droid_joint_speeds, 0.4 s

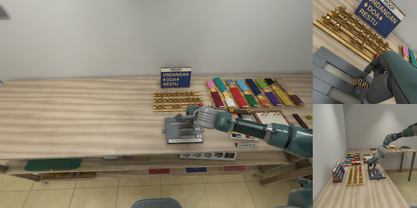R joints 53 61 -83 116 24 -59 75, 496 -196 42, 2 1 -100, 100 -4 2, 12, tips 16 28 124, 16 65 126, 7 45 63, -10 43 56, -22 42 51. Torso joints 736. Base. Camera 129 -8 651, 62 -3 -78, -5 -100 0

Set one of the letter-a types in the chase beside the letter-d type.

[0.18, -0.18, -0.01, -0.07, 0.15, -0.14, -0.06, 0.87, -0.003, -0.001, 0.000, -0.003, 0.001, 0.000, 0.000, -0.005, 0.017, 0.000, -0.002, 0.017, 0.003, -0.005, 0.016, 0.002, 0.000, 0.000, 0.000]
